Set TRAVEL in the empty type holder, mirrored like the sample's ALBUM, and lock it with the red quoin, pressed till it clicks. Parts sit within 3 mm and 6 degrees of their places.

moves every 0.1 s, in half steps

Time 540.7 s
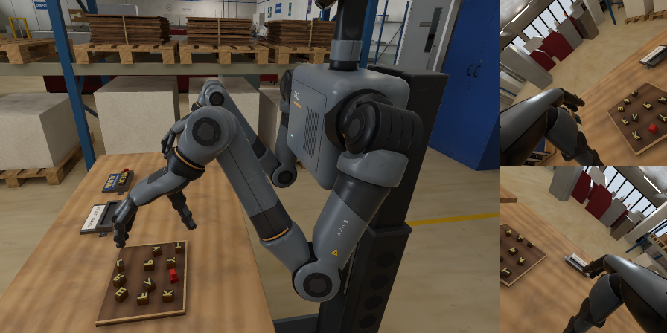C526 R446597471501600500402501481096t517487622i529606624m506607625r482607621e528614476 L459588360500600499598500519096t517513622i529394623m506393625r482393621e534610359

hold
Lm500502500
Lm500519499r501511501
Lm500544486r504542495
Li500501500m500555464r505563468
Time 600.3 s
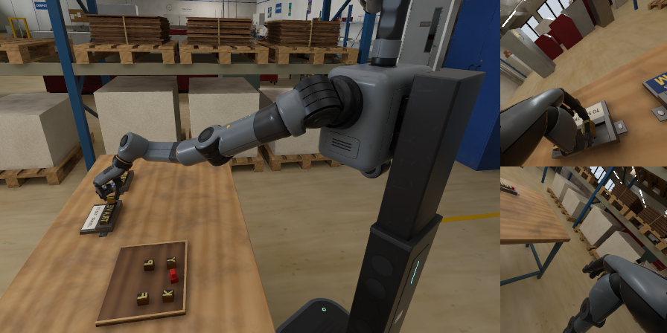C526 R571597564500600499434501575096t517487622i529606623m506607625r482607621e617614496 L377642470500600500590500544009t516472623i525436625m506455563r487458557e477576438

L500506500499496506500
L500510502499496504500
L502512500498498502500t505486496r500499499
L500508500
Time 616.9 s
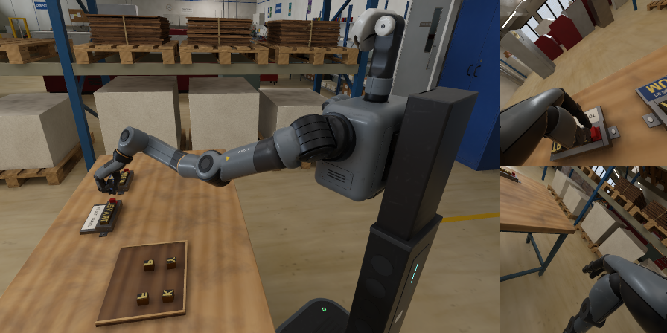C526 R571620564500600499435501576096t517487622i529606623m506607625r482607621e617637496 L376638475500600500590500543000t516465623i524447625m506456570r487460562e476595440

L503432495t501522501i502473501m500500506
R498500500 L511416494r500500504
L526414495
L546434493
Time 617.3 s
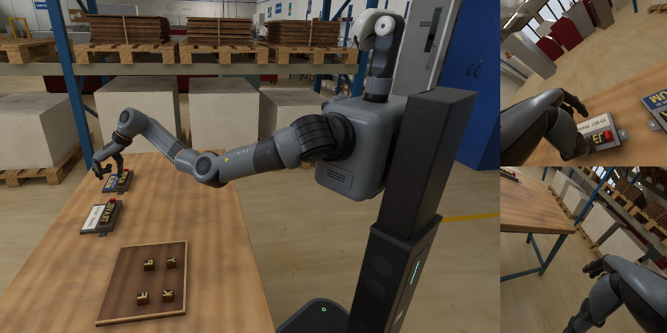C526 R571620564500600499434501575096t517487622i529606623m506607625r482607621e617637496 L379620474500600500590500544027t516483624i526424625m506456575r487460567e475594436

L559464490e508532460
L557486491
L547500491
L534504495
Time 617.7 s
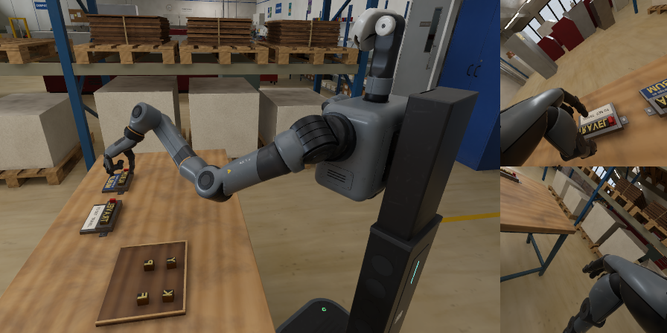C526 R571620564500600499434501575096t517487622i529606623m506607625r482607621e617637496 L391617472500600500590500544028t516484624i526424625m506456575r487460567e477601428

L522504498
hold
R502500500 L504502501
hold
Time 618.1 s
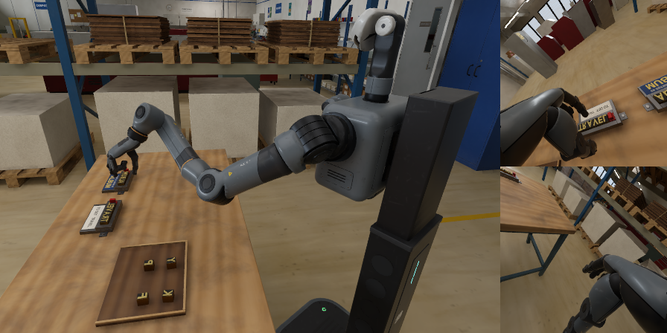C526 R571620564500600499434501575096t517487622i529606623m506607625r482607621e617637496 L393618472500600500590500544028t516484624i526424625m506456575r487460567e478603427

hold
hold
L500500498
hold
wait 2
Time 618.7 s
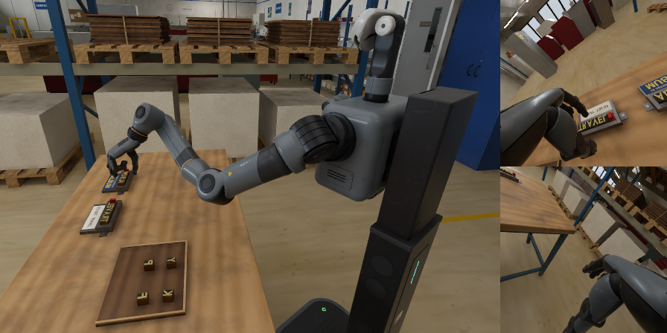C526 R571620564500600499434501575096t517487622i529606623m506607625r482607621e617637496 L393618472500600500590500544028t516484624i526424625m506456575r487460567e478603427

hold
hold
hold
hold
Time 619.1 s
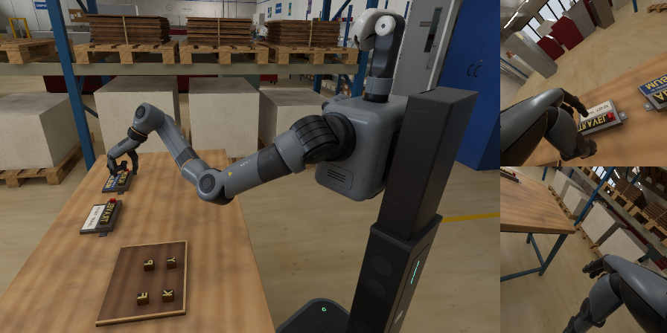C526 R571620564500600499434501575096t517487622i529606623m506607625r482607621e617637496 L393618472500600500590500544028t516484624i526424625m506456575r487460567e478603427

hold
hold
hold
hold
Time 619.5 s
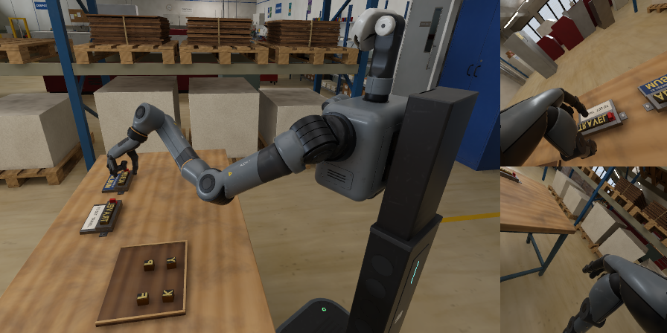C526 R571620564500600499434501575096t517487622i529606623m506607625r482607621e617637496 L393618472500600500590500544028t516484624i526424625m506456575r487460567e478603427

done
